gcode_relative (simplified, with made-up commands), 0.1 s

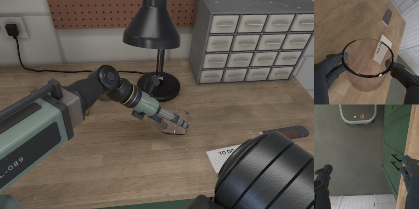R 474 95 1161, 0 0 -100, 0 100 0, 126, tips 0 -75 146, 12 74 147, -12 74 147. L 514 505 1004, 75 -2 -66, 43 -74 51, 71, tips 0 46 146, 12 -42 146, -12 -44 146. Camera 387 38 1547, 11 70 -70, 99 -12 4

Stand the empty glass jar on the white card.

T2 G91 G1 X15.0 Y-7.5 Z-2.6 A3.2 B-1.1 C-2.2 S56.7
